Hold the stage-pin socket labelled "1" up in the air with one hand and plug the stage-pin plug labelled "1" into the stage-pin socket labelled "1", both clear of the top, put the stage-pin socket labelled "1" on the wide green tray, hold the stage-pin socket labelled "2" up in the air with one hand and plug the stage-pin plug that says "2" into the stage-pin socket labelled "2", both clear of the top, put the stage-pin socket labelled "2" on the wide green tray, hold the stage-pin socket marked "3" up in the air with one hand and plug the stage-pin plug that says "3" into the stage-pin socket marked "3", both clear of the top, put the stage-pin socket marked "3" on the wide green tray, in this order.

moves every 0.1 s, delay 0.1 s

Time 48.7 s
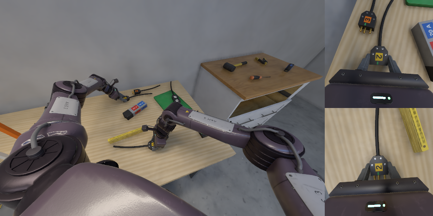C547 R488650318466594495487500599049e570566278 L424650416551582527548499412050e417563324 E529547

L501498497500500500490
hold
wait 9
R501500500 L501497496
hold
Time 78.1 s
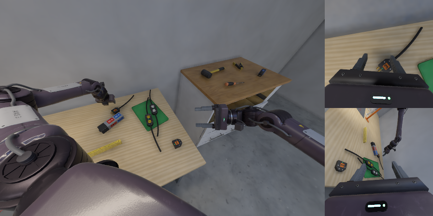C547 R540605332406532516479414546076e618563242 L398647403481587546598514513066e393554305 E529547

R492528497482499489500 L506499495488512502500
R492527497482500489500 L506499495489512502500
R492527497483501488500 L506499496489513501500
R492527497483501487500 L505499495489513501500e515497519
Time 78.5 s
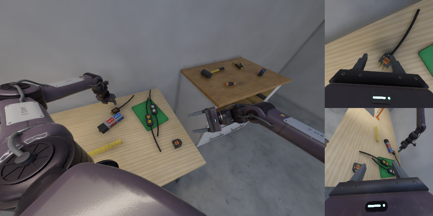C547 R536616331412548506467432565076e614560250 L400647401485593535598518494066e396554308 E529547

R492527497483502487500 L505499495489513500500
R493528497484503487500 L505499496489513500500
R493528496485503486500 L505500494489513500500
R493526497485503486500 L506499495490513499500
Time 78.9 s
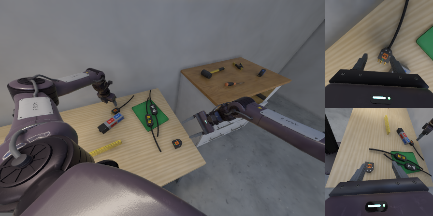C547 R533630331424564494459458581076e605558260 L402648400491597521595515472066e402553315 E529547

R493526497485504486500 L506498495490514498500
R493526497486505485500 L506498494490514498500
R494523497488504486500 L505498494491512498500
R495519497490504488500 L504498495493510498500
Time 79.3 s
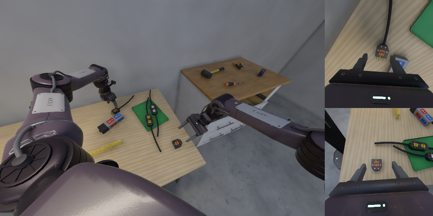C547 R530643330440578481458490590076e589557272 L404648398498600505586505449066e413554323 E529547

R497514497493503491500 L503498496495507498500
R498508497497502494500 L503498496497504499500
R499503497499501497500 L502498496499502500500
hold
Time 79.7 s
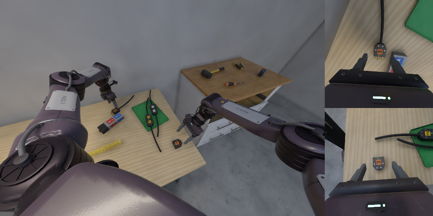C547 R529647329447582478461500592076e583558275 L405648398500600500582500442066e419555326 E529547

hold
L501499497500500500500
L501499497
hold
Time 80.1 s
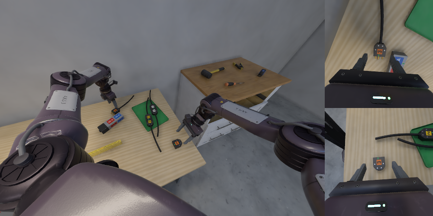C547 R529647329448582477461500592076e582558275 L405648398500600500582500442066e420555327 E529547

hold
hold
R501499497 L501498496
L501498495
R501500497
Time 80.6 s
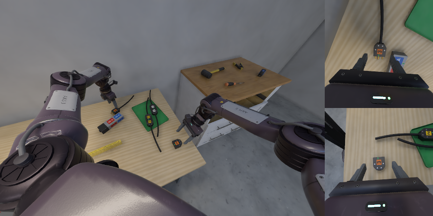C547 R529647329448582478461500592076e583558275 L405648398500600500582500442066e419555327 E529547

hold
hold
R500499498
R499503497 L501503496
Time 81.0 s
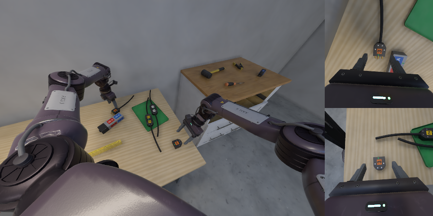C547 R529647329448582478461500592076e583558275 L405648397500600500582500442066e419555326 E529547

R496512496 L501512496
R494521495 L502521497
R492526495500500501500 L502527497e515519506
R492527495 L502527497e517521506
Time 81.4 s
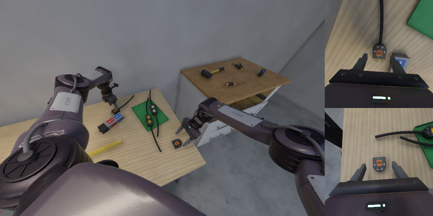C547 R527654328447582477461500592076e581561276 L406655397500600500582500442066e421558327 E529547

R493524495 L501523497500500500500e519521505
R495518495 L501518496
R496512496 L501511496
R498506496 L501505497
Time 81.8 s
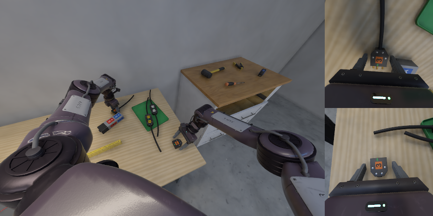C547 R524664327447582477461500592076e576568276 L406665397500600499582500442066e426566329 E529547

hold
L501499496
hold
R501499498500501500460 L501498496500500500460
